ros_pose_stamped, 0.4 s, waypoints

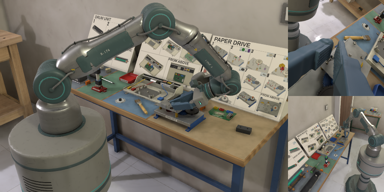R 321 -352 94, -4 89 -46, 98 13 17, 7. Base. Camera -819 -651 741, 83 31 -46, 32 -94 -6
pose: {position: {x: 0.3208, y: -0.3524, z: 0.0936}, orientation: {x: -0.532, y: -0.670, z: -0.392, w: 0.338}}
gripper: {position: 0.0072}
base: {forward: 0.0000, left: 0.0000, turn_left: 0.000}

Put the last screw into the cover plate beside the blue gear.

pose: {position: {x: 0.3213, y: -0.3525, z: 0.0894}, orientation: {x: -0.532, y: -0.671, z: -0.392, w: 0.338}}
gripper: {position: 0.0048}
base: {forward: 0.0001, left: 0.0002, turn_left: 0.000}
